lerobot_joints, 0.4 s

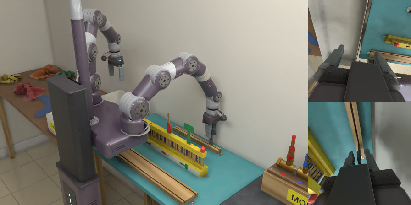R joints 5 51 16 79 1 34 -96, 525 -227 933, 0 1 -100, 100 0 0, 36. L joints 30 3 16 114 0 48 -30, 334 347 1150, 0 0 -100, 0 -100 0, 94. Torso joints 809. Base. Camera -705 -1256 1860, 58 70 -42, 76 -64 -2
{"right_j1.pos": 5.0, "right_j2.pos": 50.7, "right_j3.pos": 16.5, "right_j4.pos": 78.7, "right_j5.pos": 0.9, "right_j6.pos": 33.8, "right_j7.pos": -96.0, "right_grip.pos": 39, "left_j1.pos": 30.4, "left_j2.pos": 2.7, "left_j3.pos": 15.9, "left_j4.pos": 113.7, "left_j5.pos": 0.2, "left_j6.pos": 47.8, "left_j7.pos": -30.5, "left_grip.pos": 100, "t1.pos": 809.0, "forward.pos": 0.0, "left.pos": 0.0, "turn_left.pos": 0.0}

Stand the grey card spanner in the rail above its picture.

{"right_j1.pos": 5.0, "right_j2.pos": 51.1, "right_j3.pos": 16.6, "right_j4.pos": 78.5, "right_j5.pos": 0.9, "right_j6.pos": 33.4, "right_j7.pos": -95.8, "right_grip.pos": 39, "left_j1.pos": 30.4, "left_j2.pos": 2.7, "left_j3.pos": 15.9, "left_j4.pos": 113.6, "left_j5.pos": 0.1, "left_j6.pos": 47.8, "left_j7.pos": -30.5, "left_grip.pos": 100, "t1.pos": 809.0, "forward.pos": 0.0, "left.pos": 0.0, "turn_left.pos": 0.0}
